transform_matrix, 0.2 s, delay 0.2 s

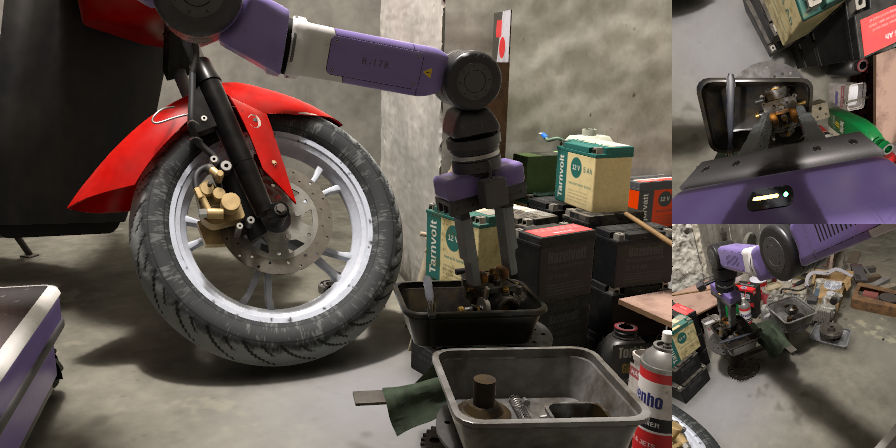R 1004 -20 257, 19 2 -98, 97 13 19, 44. Camera 653 -882 543, 15 96 -23, 99 -16 -1
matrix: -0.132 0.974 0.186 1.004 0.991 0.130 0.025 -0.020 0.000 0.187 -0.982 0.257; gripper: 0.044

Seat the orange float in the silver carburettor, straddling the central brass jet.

matrix: -0.131 0.977 0.171 0.998 0.991 0.129 0.024 -0.021 0.001 0.172 -0.985 0.249; gripper: 0.035
